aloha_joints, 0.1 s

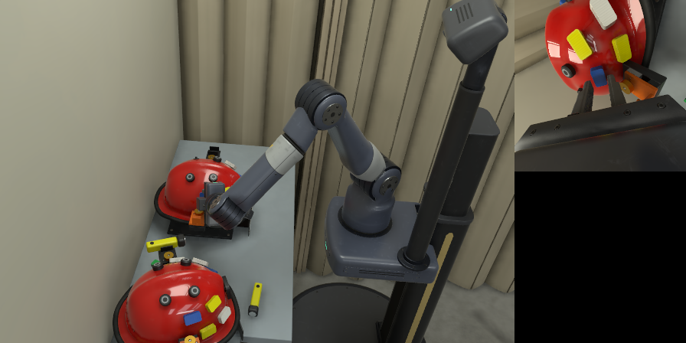R joints -33 44 86 -60 77 47, 533 80 178, 35 -79 -51, -7 53 -85, 27. Torso joints 495. Base. Camera 362 1166 1125, 2 -79 -61, -100 -7 5
[-0.572, 0.768, 1.499, -1.055, 1.341, 0.828, 0.25, 0.495, 0.000, 0.000, 0.000]

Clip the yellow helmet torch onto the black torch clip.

[-0.618, 0.718, 1.469, -0.929, 1.372, 0.793, 0.25, 0.495, 0.000, 0.000, 0.000]
